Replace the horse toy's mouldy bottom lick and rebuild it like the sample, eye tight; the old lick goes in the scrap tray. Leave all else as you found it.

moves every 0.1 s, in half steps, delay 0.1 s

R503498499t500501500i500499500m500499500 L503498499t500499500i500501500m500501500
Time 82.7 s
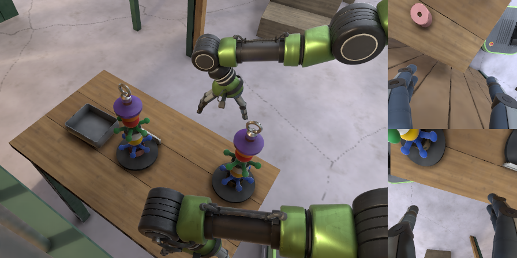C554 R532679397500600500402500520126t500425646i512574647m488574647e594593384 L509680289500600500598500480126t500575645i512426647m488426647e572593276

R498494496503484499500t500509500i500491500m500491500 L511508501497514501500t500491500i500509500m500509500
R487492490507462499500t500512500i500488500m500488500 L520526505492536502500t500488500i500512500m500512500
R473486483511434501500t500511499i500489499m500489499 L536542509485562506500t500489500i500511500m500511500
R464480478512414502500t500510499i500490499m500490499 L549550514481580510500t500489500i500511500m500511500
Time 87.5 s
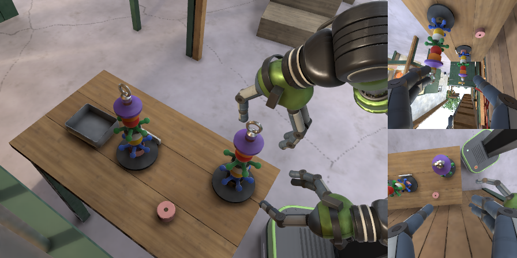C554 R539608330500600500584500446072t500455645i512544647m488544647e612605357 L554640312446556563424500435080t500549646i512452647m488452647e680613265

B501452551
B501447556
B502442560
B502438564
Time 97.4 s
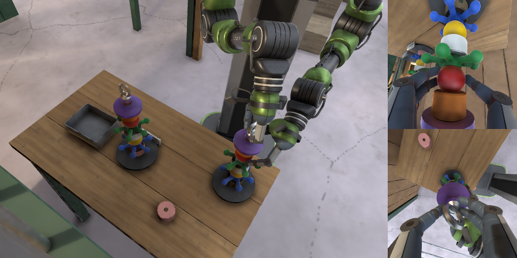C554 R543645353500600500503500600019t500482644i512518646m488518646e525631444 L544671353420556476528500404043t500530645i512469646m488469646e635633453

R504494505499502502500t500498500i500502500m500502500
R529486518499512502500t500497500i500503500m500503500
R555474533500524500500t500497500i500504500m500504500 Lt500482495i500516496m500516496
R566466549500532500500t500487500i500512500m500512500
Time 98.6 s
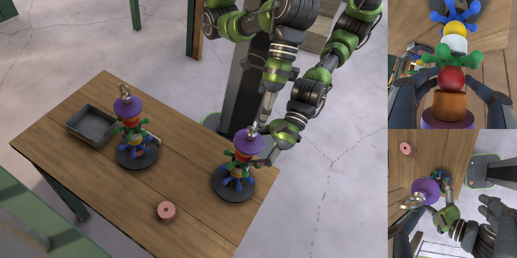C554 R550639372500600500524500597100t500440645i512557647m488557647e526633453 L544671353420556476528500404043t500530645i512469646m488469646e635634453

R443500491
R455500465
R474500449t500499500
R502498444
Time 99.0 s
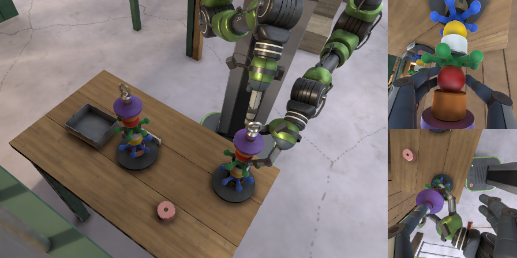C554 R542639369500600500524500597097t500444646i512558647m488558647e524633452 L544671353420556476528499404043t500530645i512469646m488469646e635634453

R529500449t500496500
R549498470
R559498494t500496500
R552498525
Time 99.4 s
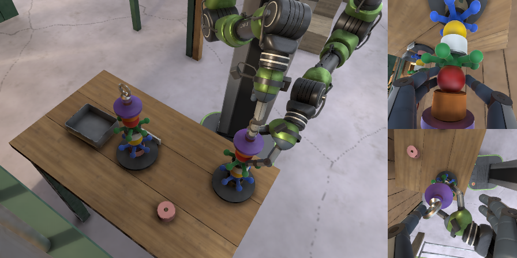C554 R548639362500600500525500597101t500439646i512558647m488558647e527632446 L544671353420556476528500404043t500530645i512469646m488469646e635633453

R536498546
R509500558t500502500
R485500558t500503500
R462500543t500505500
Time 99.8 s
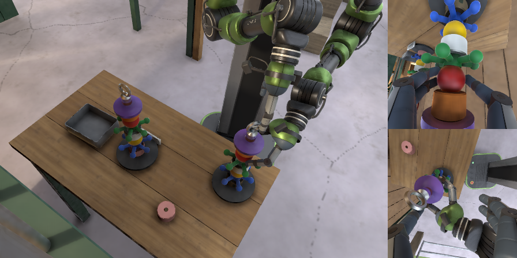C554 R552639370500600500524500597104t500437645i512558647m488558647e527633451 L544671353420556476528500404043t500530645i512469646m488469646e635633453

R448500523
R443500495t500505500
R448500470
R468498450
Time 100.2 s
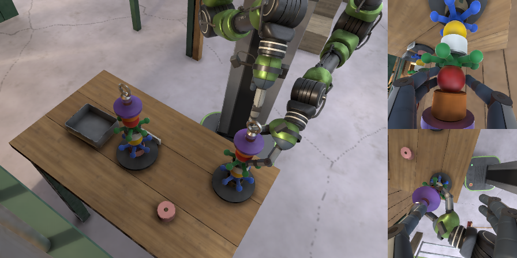C554 R544639371500600500524500597096t500445645i512558647m488558647e524634454 L544671353420556476528500404043t500530645i512469646m488469646e635634453

R494498441t500497500
R524500449
R546500464t500495500
R556500490t500495500
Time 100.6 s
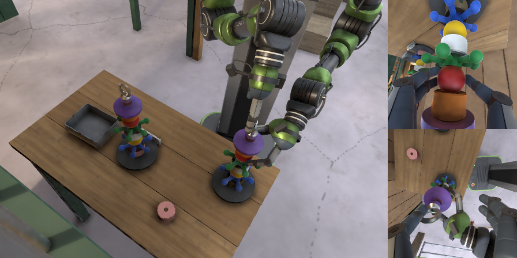C554 R545639363500600500525500597098t500443646i512558647m488558647e526632447 L544671353420556476528500404043t500530645i512469646m488469646e635633453

R556498515t500496500
R539498540
R519498556
R490500559t500502500
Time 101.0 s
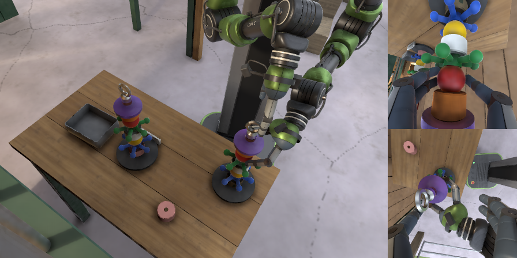C554 R552639367500600500525500597104t500437645i512558647m488558647e528632449 L544671353420556476528500404043t500530645i512469646m488469646e635633453

R468500549t500504500
R449500526
R442500502t500505501
R448500475
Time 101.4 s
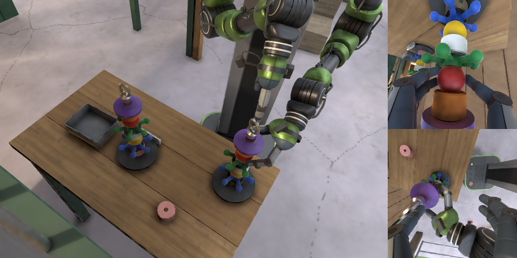C554 R546639372500600500524500597099t500442645i512558647m488558647e525634454 L544671353420556476528500404043t500530645i512470646m488469646e635634453

R464500454t500501500
R490498444
R515500444t500497500
R540498461t500496500
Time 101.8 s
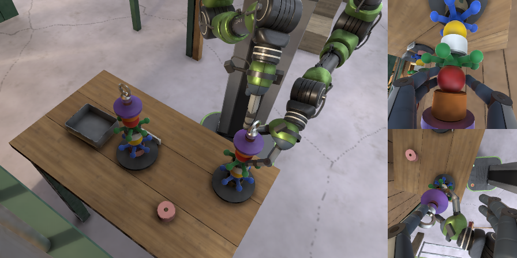C554 R543639365500600500525500597096t500445646i512558647m488558647e525633449 L544671353420556476528499404043t500530645i512470646m488469646e635634453

R556498481t500495499
R556498511t500496499
R547498535
R523498552
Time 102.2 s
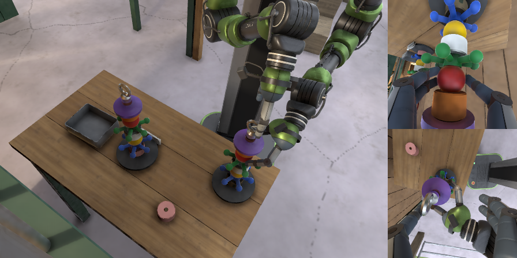C554 R551639364500600500525500597103t500438645i512558647m488558647e528632447 L544671353420556476528500404043t500530645i512469646m488469646e635633453

R497500558
R470500550t500503501
R452500532t500505501
R443500507t500505501
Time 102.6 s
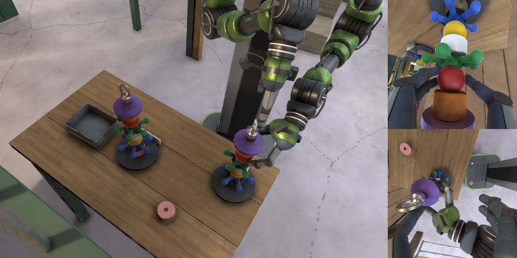C554 R549639372500600500524500597102t500439645i512558647m488558647e525634453 L544671353420556476528500404043t500530645i512470646m488469646e635634453

R444500482t500504501
R460500457t500501500
R481500444
R505500446t500497500
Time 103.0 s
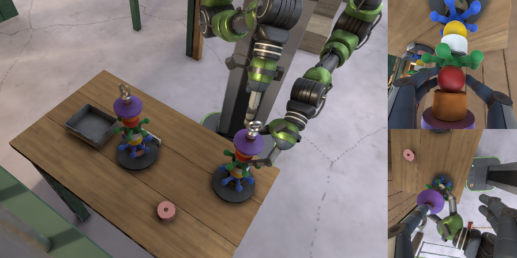C554 R542639368500600500524500597095t500446646i512558647m488558647e524633451 L544671353420556476528499404043t500530645i512470646m488469646e635634453

R525500456t500495499
R532498472t500495499
R533498486t500495499
R525498496
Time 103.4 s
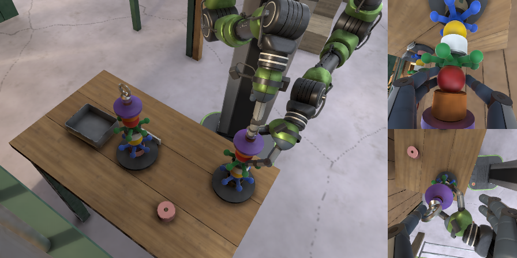C554 R546639362500600500525500597101t500440645i512558647m488558647e527632446 L544671353420556476528500404043t500530645i512470646m488469646e635634453

R517498498
R507498488t500501500
R499500474
R489512466t500502501
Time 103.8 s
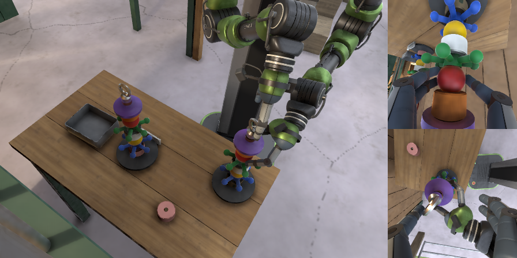C554 R548639360500600500525500597102t500439645i512558647m488558647e528631444 L544671353420556476528500404043t500530645i512470646m488469646e635634453

R485522466t500502501
R485522478
Rt500501500
R497504498
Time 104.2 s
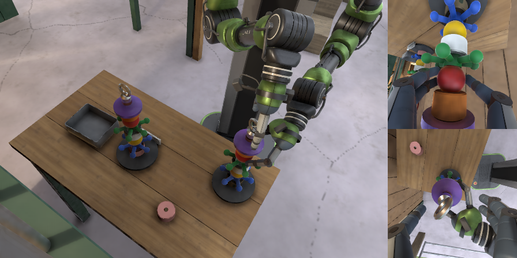C554 R546642356500600500524500597100t500441646i512558647m488558647e527631443 L544671353420556476528500404043t500530645i512470646m488469646e635633453

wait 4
R500498500
hold
hold
hold
R491506492t500504500i500497500m500497500
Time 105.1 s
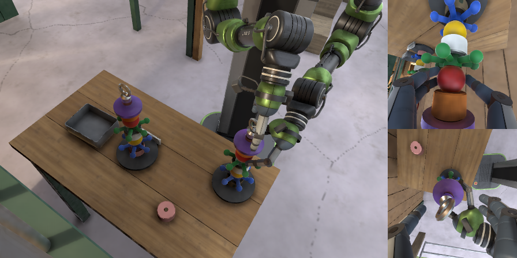C554 R546642355500600500524500597100t500441646i512558647m488558647e527631443 L544671353420556476528500404043t500530645i512470646m488469646e635633453

R482512483500506500500t500512500i500489500m500489500
R482512483500534500500i500489500m500489500
R487508490500566500500t500511500i500489500m500489500
R494502499500592500500t500511500i500489500m500489500
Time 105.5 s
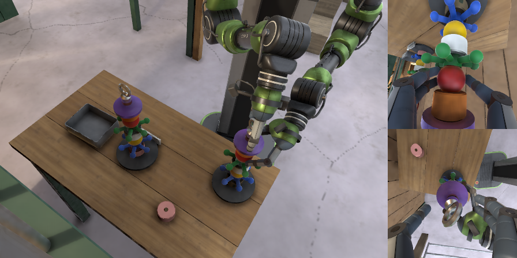C554 R543644353500600500538499593077t500453646i512547647m488547647e528630441 L544671353420556476528500404043t500530645i512470646m488469646e635633453

R499500502499604502500t500512500i500488500m500488500
R499498502499608502500t500512500i500488500m500488500
R499498502499602502500t500512500i500488500m500488500
R499498502499574502500t500512500i500488500m500488500
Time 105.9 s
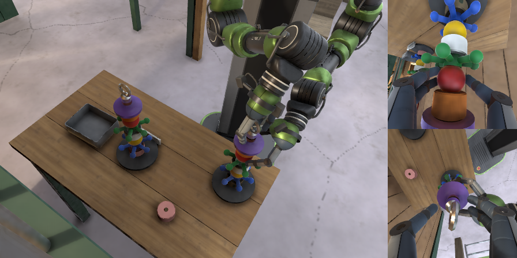C554 R543644353500600500582500557049t500467646i512533647m488533647e531628435 L544671353420556476528500404043t500530645i512470646m488469646e635633453

R499498502500542500500t500513500i500488500m500488500
R499498502500516500500t500513500i500487500m500487500
R499498502500498500500t500503500i500495500m500494500
R499498502500464500500t500507497i500495498m500495498
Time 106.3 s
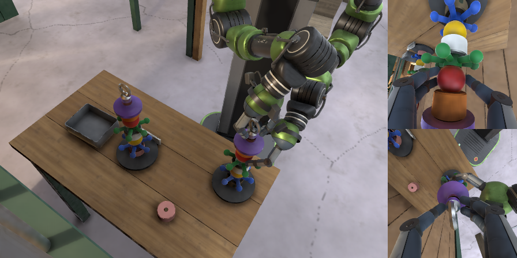C554 R543644353500600500591500541023t500480646i512520647m488519647e532626432 L544671353420556476528500404043t500530645i512470646m488469646e635633453

R501500503500426500500t500514494i500490496m500491496
R501498503500398500500t500521490i500484494m500485494
R501496503500384500500t500519492m500487496
R501494503500386500500t500520491i500484494m500487495
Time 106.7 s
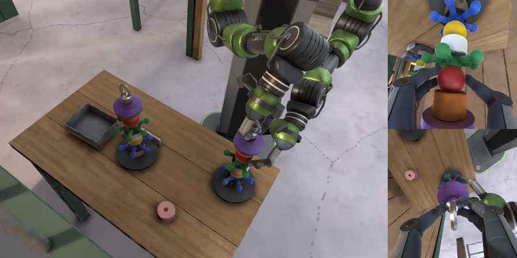C554 R543644353500600501570500572018t500482644i512519646m488517645e531628436 L544671353420556476528500404043t500530645i512470646m488469646e635633453

R501494503498394499500
R501492503498408499500
R501490503497426498500
R501492503498450499500
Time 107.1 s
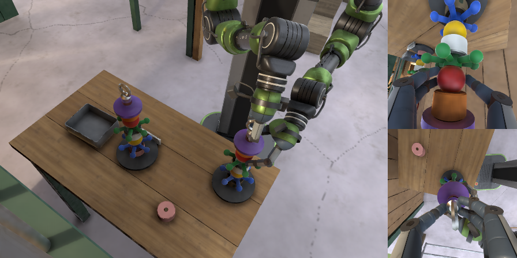C554 R544643353500600501515499599018t500483644i512519646m488517645e526631442 L544671353420556476528500404043t500530645i512470646m488469646e635633453

R499496502t500514495i500488496m500491497
Rt500512495i500489496m500492497
hold
Ri500488496
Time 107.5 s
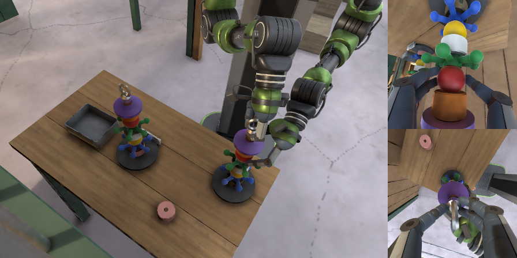C554 R544643353500600500503500600019t500483644i512519646m488517646e525631442 L544671353420556476528500404043t500530645i512470646m488469646e635633453

hold
R501492503t500510496i500489496m500492497 Lt500483495i500515497
R501480503t500509497i500490497m500493498 Lt500484496i500514497m500515497
R487478511499504502500i500491497m500494498
R460488526499512502500t500508498 Li500513498m500514497
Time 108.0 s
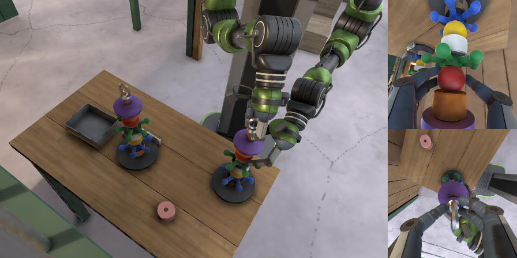C554 R544641353500600500504500600019t500482644i512519646m488517646e526631441 L544671353420556476528500404043t500530645i512470646m488469646e635633453

R432510547501520503500t500509497i500490497m500493498 Lt500485497
R413530565500526504500t500511496i500489496m500492497
R408548577502530505500t500512496 L501486503
R410562582502530505500 L501454503
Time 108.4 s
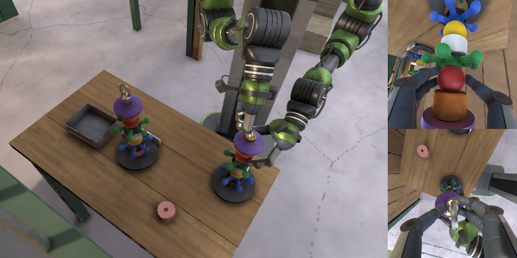C554 R533643360498600500514500599019t500482644i512519646m488517646e522633451 L544671353420556476528500404044t500530645i512470647m488469646e635633453

R416572584502530504500 L501412503
R422580585501530503500 L501376503
R427584585501530503500 L501358503
R428586583501528503500 L501354503
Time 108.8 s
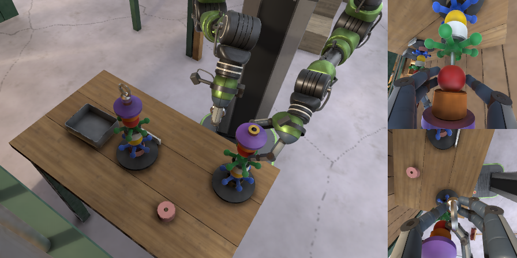C554 R520655373497600501531500595019t500482644i512519646m488517645e518635469 L545658353421556476528500404044t500530645i512470647m488470646e635634453

R429588581501528503500 L497364505502500501500
R429590581499528502500 L492386509
R431590581500528500500 L477418524502496501500
R430590582500528500500 L457452544499492502500
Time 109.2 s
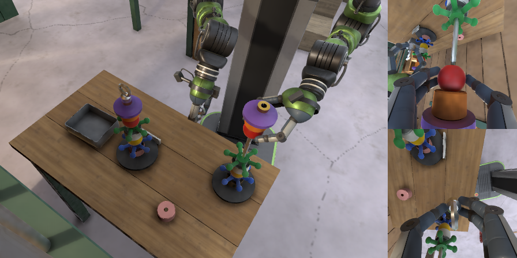C554 R508669385497600502545500589019t500482644i512519646m488517645e519634486 L544637354421556477528500404044t500530645i512470647m488470646e632634448

R430588582498528499500 L436490565499488502500
R430590582498528499500 L422530578500484500500
R431590581498528499500 L418562580500482500500
R432594579498528499500 L421588575500482500500
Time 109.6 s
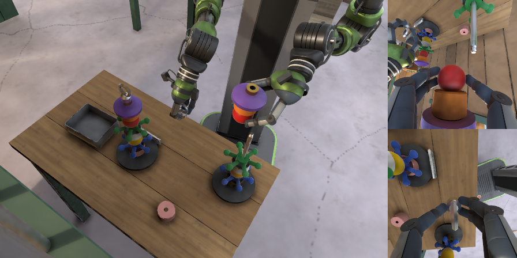C554 R497684398498600502559500581019t500482644i512519646m488517645e524631497 L534637363423556471535500406044t500530645i512470647m488470646e635634446

R435598574497528498500 L429602568499482502500
R440604570497526498500 L435612562499484502500
R454606557497520498500 L442618559499484502500
R467602541497514501500 L446622555500484500500
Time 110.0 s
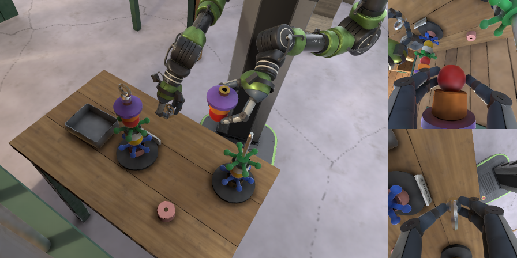C554 R486700410500600501570499571019t500482644i512519646m488517645e532629500 L522653374426556463544500410044t500530645i512470647m488470646e634635442

R484590525 L452626553500484500500
R493570512 L454626550500486500500
R498546503 L457628547500486500500
L458630545500486500500
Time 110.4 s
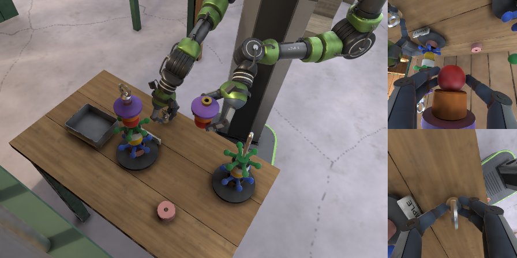C554 R483715414500600500573500568019t500482644i512519646m488517645e533630498 L514674382429556457552500415044t500530645i512470647m488470646e627635439

R502508501500500500500 L462632543500488500500t500485496i500512497m500512497
L467634541500490500500
L473630535500492500500
L483622527
